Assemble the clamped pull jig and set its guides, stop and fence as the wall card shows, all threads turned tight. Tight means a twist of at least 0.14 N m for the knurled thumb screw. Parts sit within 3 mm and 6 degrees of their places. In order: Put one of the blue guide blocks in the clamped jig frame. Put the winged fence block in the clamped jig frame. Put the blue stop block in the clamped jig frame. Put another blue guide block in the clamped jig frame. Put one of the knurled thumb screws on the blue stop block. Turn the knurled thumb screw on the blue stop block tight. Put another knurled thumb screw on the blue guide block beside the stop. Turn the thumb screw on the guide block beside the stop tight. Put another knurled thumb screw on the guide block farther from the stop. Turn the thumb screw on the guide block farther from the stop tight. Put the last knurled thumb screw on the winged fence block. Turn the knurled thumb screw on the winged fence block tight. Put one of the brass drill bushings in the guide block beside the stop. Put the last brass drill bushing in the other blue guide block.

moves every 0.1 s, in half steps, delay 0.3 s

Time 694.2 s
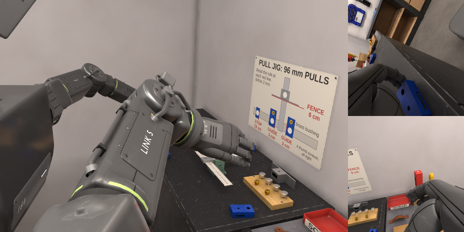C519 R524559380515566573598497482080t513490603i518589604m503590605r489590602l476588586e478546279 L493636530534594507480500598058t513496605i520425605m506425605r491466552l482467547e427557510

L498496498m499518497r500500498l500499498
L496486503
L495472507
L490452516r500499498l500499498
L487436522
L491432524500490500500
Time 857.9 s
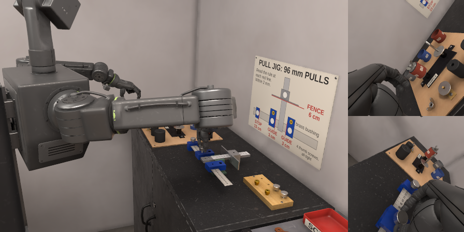C519 R530619507501600500469501595011t511522605i515554605m506537560r492535553l482533548e524552417 L452600598519594528406526477053t512494604i520428605m505428606r492466556l482467550e348559566

Rt491506500i509494500
Rt497507500i503493500
Rt504509500i496491499
Rt508511499i493489497
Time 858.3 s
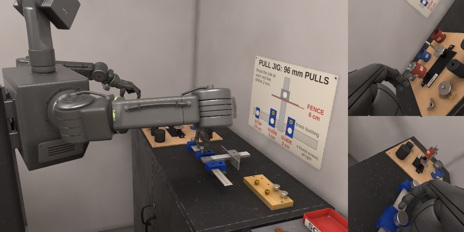C519 R530619507501600500469501595012t504521605i524555605m506537560r492535553l482533548e524552417 L452600598519594528406526477053t512494604i520428605m505428606r492466556l482467550e348559566

Rt509507499
Ri495493497
Ri496493498
Rt508506499
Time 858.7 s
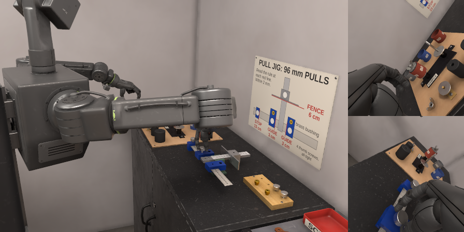C519 R530619507501600500469501595001t502528605i525548605m506537560r492535553l482533548e524552417 L452600598519594528406526477053t512494604i520428605m505428606r492466556l482467550e348559566

Ri496493497
hold
hold
Rt508507499i497493497
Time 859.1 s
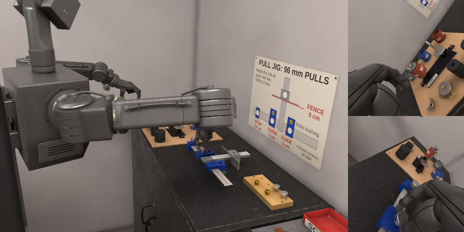C519 R530619507501600500469501595002t503527605i524548605m506537560r492535553l482533548e524552417 L452600598519594528406526477053t512494604i520428605m505428606r492466556l482467550e348559566

hold
Rt506509498i497492497
Rt502504499i498497498
Rt498498500i501503500
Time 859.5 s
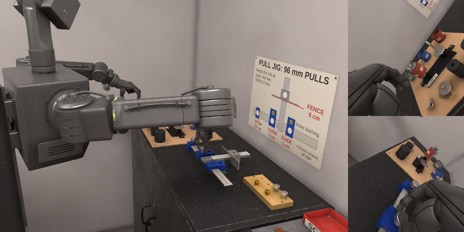C519 R530619508501600500469501595004t504526605i523549605m506537560r492535553l482533548e524552417 L452600598519594528406526477053t512494604i520428605m505428606r492466556l482467550e348559566

Rt498496500i503504500
Rt501495500i501505500
Rt505495500i496505500
Rt509495500i491504500
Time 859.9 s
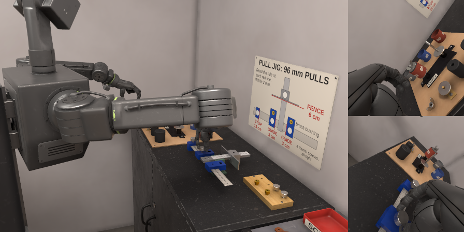C519 R530619507501600500469501595005t503526604i522550605m506537560r492535553l482533548e524552417 L452600598519594528406526477053t512494604i520428605m505428606r492466556l482467550e348559566

Rt509497500i490503500
Rt499501500i502500500
Rt500501500i500501500m500499501r500499501l500500501
Rt502500500i497501500m500499502
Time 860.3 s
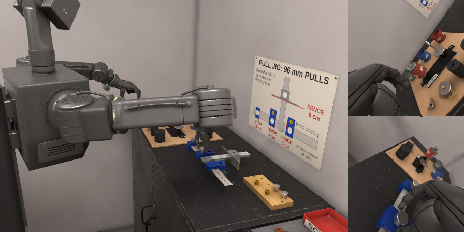C519 R530619507501600500469501595014t507520605i520557605m506537560r492535553l482533548e524552417 L452600598519594528406526477053t512494604i520428605m505428606r492466556l482467550e348559566

Rt504504500i494503500r500499502
Rt502506500i496498500
hold
Rt500505500i500496500
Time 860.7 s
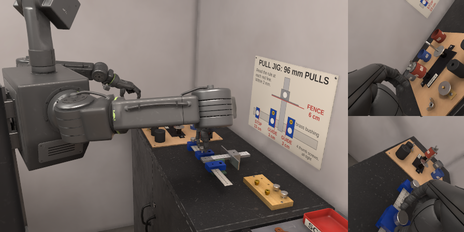C519 R530619507501600500469501595014t510520605i516558605m506536561r492534554l482533549e524552417 L452600598519594528406526477053t512494604i520428605m505428606r492466556l482467550e348559566

Rt500505500i500496500
Rt500502499i500499500
Rt501506498i501495499m500500499r500500499
Rt501510497i501491498m500500497r500500497l500500498
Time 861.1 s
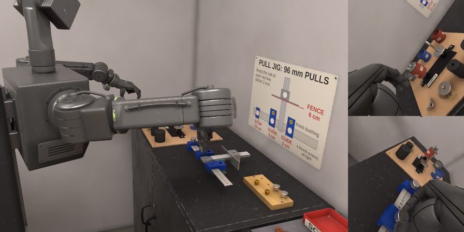C519 R530619507501600500469501595009t512525605i512557605m506536562r492534555l482533549e524552417 L452600598519594528406526477053t512494604i520428605m505428606r492466556l482467550e348559566

Rt501509497l501500498
Rt501509498i501491498m500500497
Rm500500497r500500498l501501498
Rr500500498l500500498
Rm500500497r500500498l500500498
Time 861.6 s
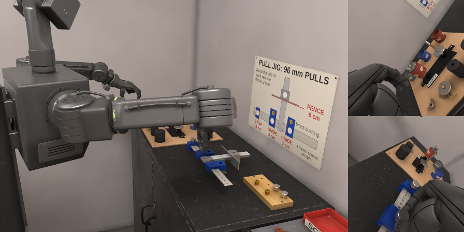C519 R530619507501600500469501595007t512527604i512556605m506536560r492534553l482533548e524552417 L452600598519594528406526477053t512494604i520428605m505428606r492466556l482467550e348559566

hold
Rt501509497m500500497r500500498l500500498
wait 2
Rm500501499r500501498l500501499
hold
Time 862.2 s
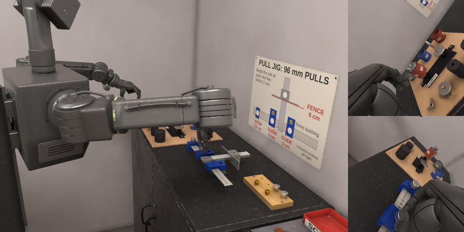C519 R530619507501600500469501595007t512526605i512556605m506536554r492534550l482534545e524552417 L452600598519594528406526477053t512494605i520428605m505428606r492466556l482467550e348559566

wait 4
Rt501506498i501494498m500500501r500500501l500500501
Rt500497500i500503500m500500502
Rt499495500i501505500r500499502l500499502
Rt495497500i505503500m500500502r500499502
Rt490501500i510500500m500500502
Rt488505500i512495500r500500502l501500501
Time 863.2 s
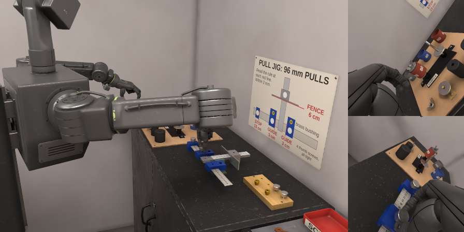C519 R530619507501600500469501595008t512526604i512556605m506537554r492535548l482535544e524552417 L452600598519594528406526477053t512494604i520428605m505428606r492466556l482467550e348559566

Rt491507500i509494500m500500502l501500501
Rt497508500i503493500
Rt504510499i497491498r500500501l500500501
Rt508511499i494489498
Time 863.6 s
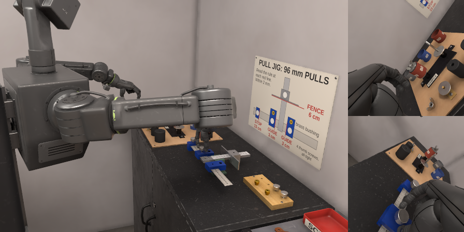C519 R530619507501600500469501595010t503524604i522558605m506537556r492534551l482534545e524552417 L452600598519594528406526477053t512494604i520428605m505428606r492466556l482467550e348559566

Rt509506499i495492498m500500501l500500501
Ri496494498
Rt509505499i496494497
Ri495494497r500500501
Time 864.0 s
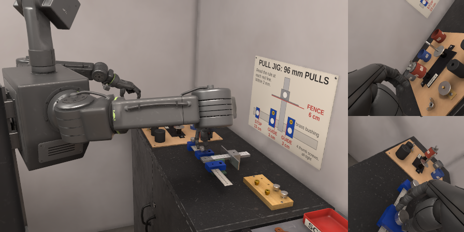C519 R530619507501600500469501595000t501533604i524550605m506537558r492534552l482534547e524552417 L452600598519594528406526477053t512494604i520428605m505428606r492466556l482467550e348559566

Rt510506498i495493497
Rt510507497i495493497
Rt510509497i495492498
Rt509510497
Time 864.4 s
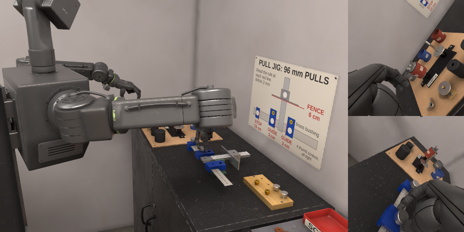C519 R530619507501600500469501595002t504530605i521553605m506537559r492534552l482534547e524552417 L452600598519594528406526477053t512494605i520428605m505428606r492466556l482467550e348559566

Rt508511497i497491498
Rt504500500i498501500
Rt503497500i498504500
Rt502496499i499505499
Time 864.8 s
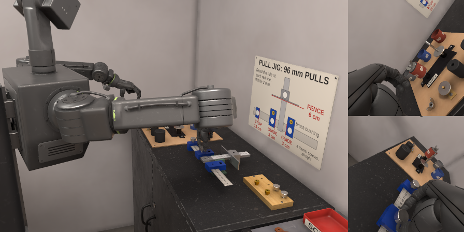C519 R530619507501600500469501595007t510527605i515555606m506537559r492534553l482534547e524552417 L452600598519594528406526477053t512494604i520428605m505428606r492466556l482467550e348559566

Rt498497499i502503499
Rt492499500i508501500
R499500496t487503500i512497500
Rt487506500i512494500
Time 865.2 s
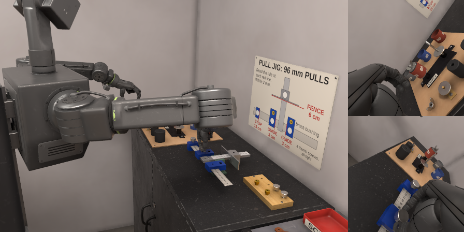C519 R530619507501600500469501595011t513524605i512559606m506537559r492534553l482534547e524552417 L452600598519594528406526477053t512494604i520428605m505428606r492466556l482467550e348559566

Rt493508500i506493500
Rt501510499i499491499
Rt508511499i495489498
Rt508510498i494490497
